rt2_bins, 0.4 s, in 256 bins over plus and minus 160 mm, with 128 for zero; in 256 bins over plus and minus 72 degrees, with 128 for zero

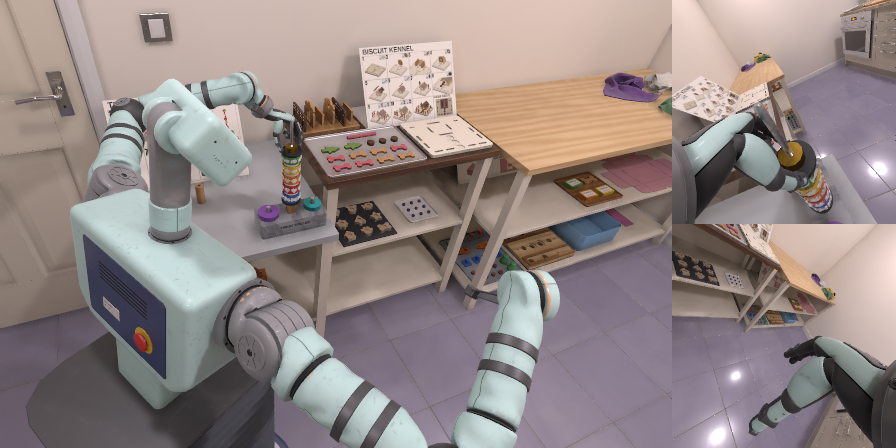R 429 -498 268, 0 0 -100, 100 0 0, 81, tips 13 -10 103, 18 89 104, 3 90 105. L 579 208 288, -9 -35 -93, -95 32 -2, 28, tips 13 -11 105, 12 -66 105, 6 -36 63. Base. Camera -212 -526 942, 62 43 -65, 62 -78 8

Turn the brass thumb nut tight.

0 128 128 128 128 128 128 0 128 128 128 128 128 128 128 128 128 126 127 128 128 128 188 171 128 128 128 128 128 128 128 128 128 128 128 128
